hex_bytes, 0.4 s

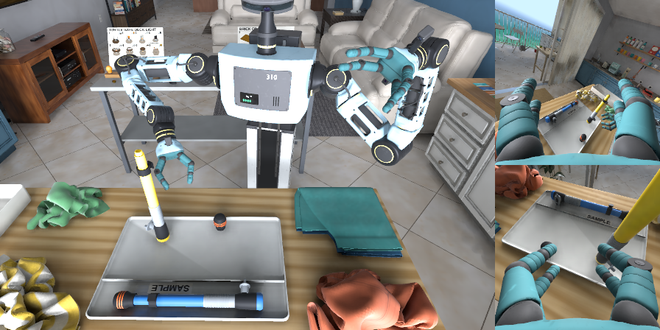R -221 592 679, 28 66 -69, -93 0 -38, 57, tips 19 -37 131, 19 37 131, -19 37 131, -19 -36 131. L 250 233 582, -80 7 -60, -57 -39 72, 112, tips 19 66 131, 19 -66 131, -19 -66 131, -19 66 131. Base. Camera 765, -1 61 79, 100 1 0

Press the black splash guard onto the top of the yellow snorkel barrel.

7D14FDB5C94680E6EF7CD8008008008008008008008008008008008008007FE804800800800000800800800800800800800800800800800800800800800
